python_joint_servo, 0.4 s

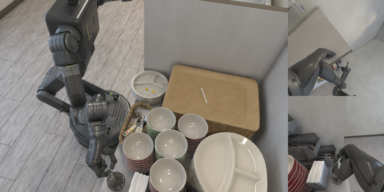R joints 21 35 44 108 -12 -97 75, 342 -706 215, 57 -30 -77, -45 -89 2, 0, tips 17 36 107, 19 52 108, 6 43 71, -10 40 63, -22 39 57. L joints 53 56 -29 131 114 -30 69, 344 53 443, -38 -92 6, -93 37 -4, 96, tips 15 12 123, 21 -106 124, 4 -106 125, -13 -107 122, -28 -104 102. Torso joints 256. Camera 492 -954 983, -8 61 -78, 99 13 0
right.servo_j([0.375, 0.613, 0.773, 1.888, -0.206, -1.693, 1.311])
right.gripper.move(0.000)
right.move_thumb(0.017, 0.036, 0.107)
right.move_index(0.019, 0.052, 0.108)
right.move_middle(0.006, 0.043, 0.071)
right.move_ring(-0.010, 0.040, 0.063)
right.move_little(-0.022, 0.039, 0.057)
left.servo_j([0.921, 0.984, -0.511, 2.291, 1.985, -0.527, 1.212])
left.gripper.move(0.096)
left.move_thumb(0.015, 0.012, 0.123)
left.move_index(0.021, -0.106, 0.124)
left.move_middle(0.004, -0.106, 0.125)
left.move_ring(-0.013, -0.107, 0.122)
left.move_little(-0.028, -0.104, 0.102)
torso.move(0.256)

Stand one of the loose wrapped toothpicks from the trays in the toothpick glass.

right.servo_j([0.359, 0.574, 0.786, 1.877, -0.230, -1.655, 1.353])
right.gripper.move(0.001)
right.move_thumb(0.018, 0.038, 0.106)
right.move_index(0.019, 0.050, 0.107)
right.move_ring(-0.010, 0.041, 0.063)
right.move_little(-0.021, 0.039, 0.057)
left.servo_j([0.918, 0.983, -0.511, 2.291, 1.986, -0.527, 1.209])
